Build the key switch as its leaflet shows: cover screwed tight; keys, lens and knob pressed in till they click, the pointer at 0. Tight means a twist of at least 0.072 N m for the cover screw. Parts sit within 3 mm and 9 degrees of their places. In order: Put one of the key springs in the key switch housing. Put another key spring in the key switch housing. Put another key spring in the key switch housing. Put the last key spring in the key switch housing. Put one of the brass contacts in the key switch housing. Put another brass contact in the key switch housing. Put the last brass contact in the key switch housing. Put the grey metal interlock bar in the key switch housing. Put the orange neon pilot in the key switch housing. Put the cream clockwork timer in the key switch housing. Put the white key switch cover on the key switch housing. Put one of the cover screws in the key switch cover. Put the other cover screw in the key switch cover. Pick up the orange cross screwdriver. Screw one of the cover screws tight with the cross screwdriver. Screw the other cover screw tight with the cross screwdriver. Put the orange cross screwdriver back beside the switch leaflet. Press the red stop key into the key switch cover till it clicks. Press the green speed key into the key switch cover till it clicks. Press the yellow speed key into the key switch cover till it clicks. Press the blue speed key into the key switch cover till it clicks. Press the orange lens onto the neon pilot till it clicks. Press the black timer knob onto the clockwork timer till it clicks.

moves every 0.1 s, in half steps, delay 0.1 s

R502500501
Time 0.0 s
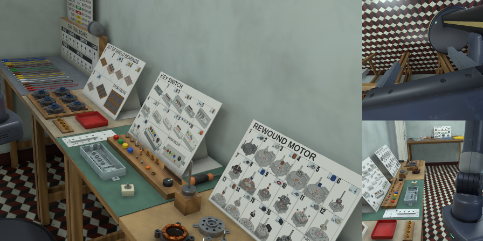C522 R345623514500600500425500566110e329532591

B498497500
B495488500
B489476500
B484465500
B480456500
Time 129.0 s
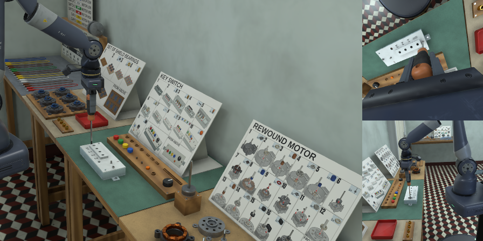C522 R427642602500600500466500594033e369532568

R498504499500614500500
R498504499500614500500
R498504499500612500500
R498504499500612500500
R500504500500612500500
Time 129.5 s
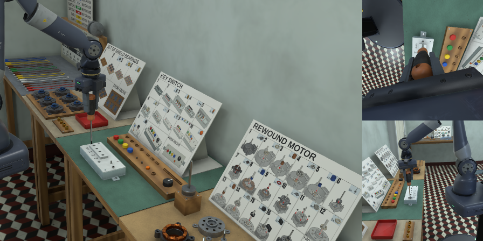C522 R427642602500600500565500576033e369532568

R500504500500612500500
R500504500500612500500
R500504500501614498500
R500506500500610497500
R500506500498594499500
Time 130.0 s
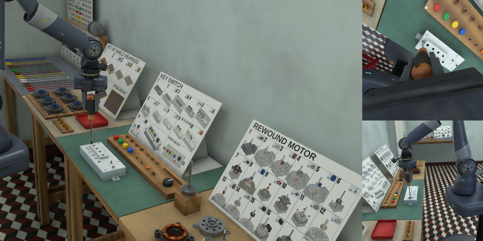C522 R427642603500600500598500481033e369532568

R500506500500572500500
R500506500500542500500
hold
hold
R500498497
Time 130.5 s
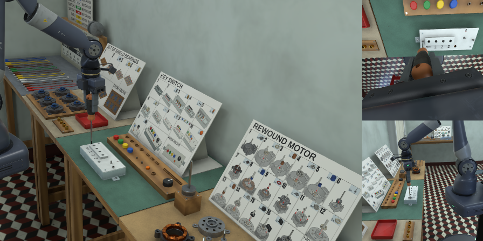C522 R427642603500600500575499433033e370532569

R500490497501496498500
R500490497500472500500
R498494499500444500500
R500498500500418500500
R498498499500398500500
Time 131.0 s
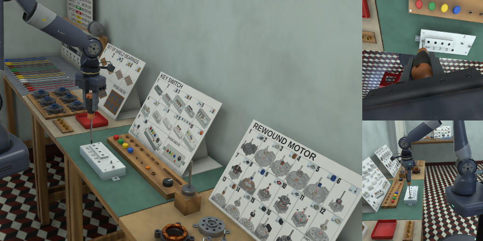C522 R427641603501600500587499451033e368531568

R500500497500392500500
R500500497500392500500
R501500498500390500500
R501498498500388500500
R501498498500390500500
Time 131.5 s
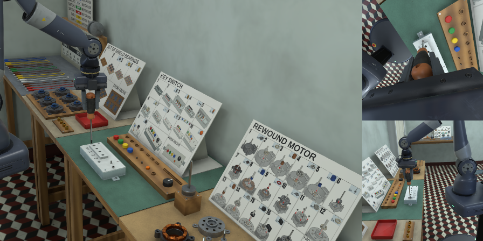C522 R427641602501600500588499548033e368531568

R501498498500390500500
R501500498500388500500
R501500498498388499500
R500500500498390499500
R500498500499388502500
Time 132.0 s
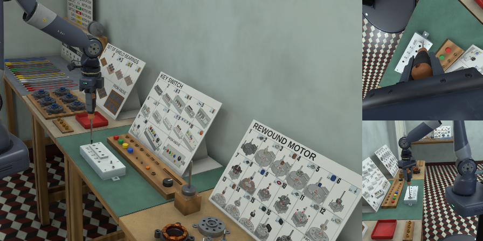C522 R427641602501600500502500600033e369531568

R500498500499390502500
R500500500500390500500
R500500500500390500500
R501498498500390500500
R500498500500390500500
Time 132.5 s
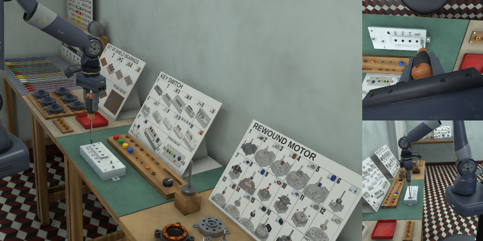C522 R427641602500600499414501552033e369532568

R500498500500388500500
R500500500500388500500
R500500500500392500500
R500500500500408500500
R500502500500430500500
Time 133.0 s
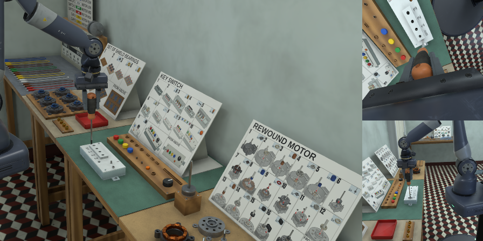C522 R428641603500600500412500452033e369532568

R498506499500460500500
R498510499500490500500
R500506500500526500500
R500504497500558500500
R500504497500584500500
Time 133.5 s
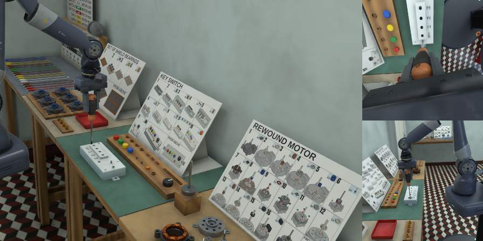C522 R428642603500600500427500432033e370532569

R500504497500604500500
R500504497500612500500
R500504497500612500500
R500504497500612500500
R500504497500612500500
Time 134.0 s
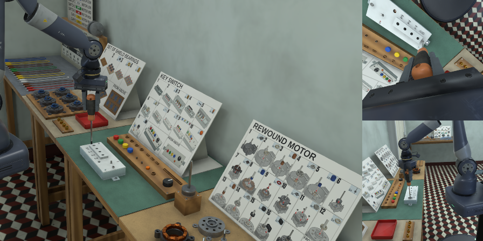C522 R428642603501600500401501517033e370532569

R500504497500612500500
R500504497500614500500
R498504499500614500500
R498504499498612499500
R498504499500614500500
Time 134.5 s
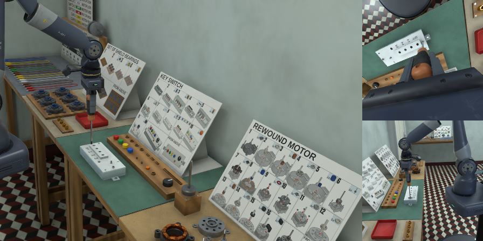C522 R427642602500600500465500594033e370532568

R500504497500612500500
R498504499500614500500
R498504499500612500500
R498504499500614500500
R500504500500614500500
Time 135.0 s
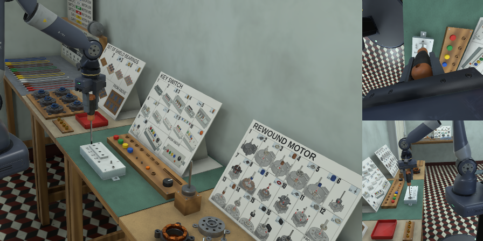C522 R427642602500600500564500577033e369532568

R500504500500614500500
R500504500500614500500
R500504500498612499500
R500504500498610499500
R500504500501594498500
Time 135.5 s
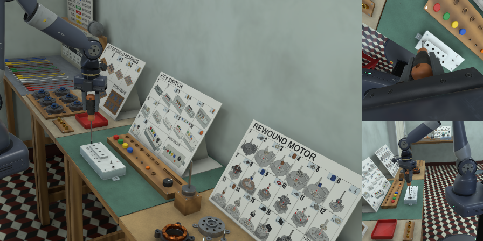C522 R427642603500600500598500482033e370532569

R498504499501574498500
R500504500500544500500
hold
hold
hold
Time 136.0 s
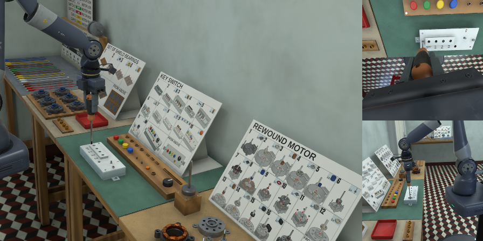C522 R427642603500600500575500433033e370532569

R498498499
R498492499500496500500
R498490499500472500500
R501494498500444500500
R501498498500418500500
R500498497500398500500
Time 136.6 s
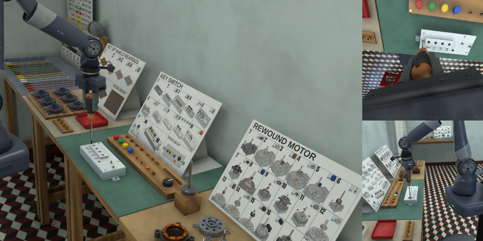C522 R427641603501600500587499451033e369532568

R500498497500390500500
R500498497500390500500
R501500498500390500500
R501500498500390500500
R500500500500390500500
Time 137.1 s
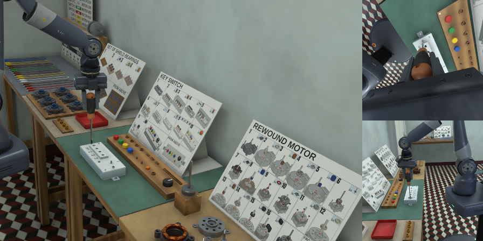C522 R427641602501600500588499547033e369531568

R498498499500390500500
R500498497500388500500
R501500498499388502500
R501500498499388502500
R500498500500390500500
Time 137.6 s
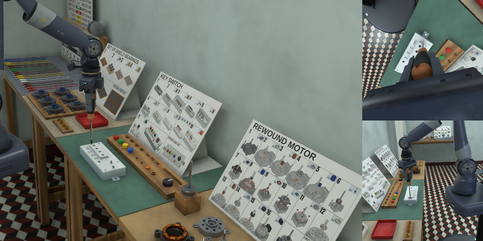C522 R427641602500600500502500600033e369532568

R500498500501390498500
R500500500500390500500
R500500500500388500500
R502498501500388500500
R500498500500390500500
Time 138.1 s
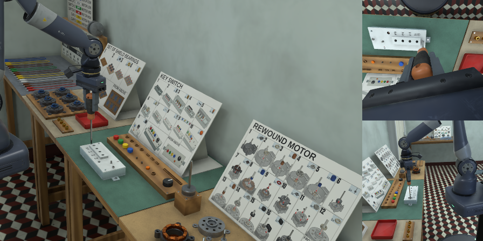C522 R427641602500600500414500551033e369532568

R500500500500390500500
R500500500500390500500
R500498500500394500500
R500500500501408498500
R500502500501430498500
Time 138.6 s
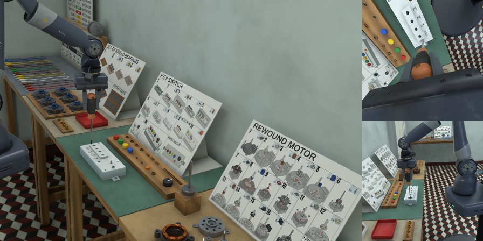C522 R428641603500600500412500452033e369532568

R498506499500460500500
R498510499500490500500
R501508498500526500500
R501504498500558500500
R501504498500584500500
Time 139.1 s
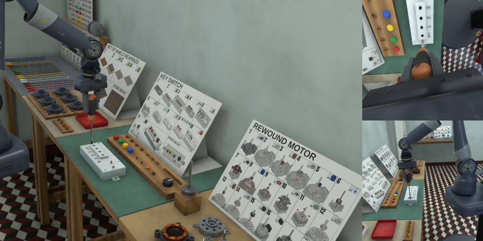C522 R428642603501600500427500431033e370532569

R500504497500602500500
R500504497500612500500
R500504497500614500500
R500504497500612500500
R500504497500612500500
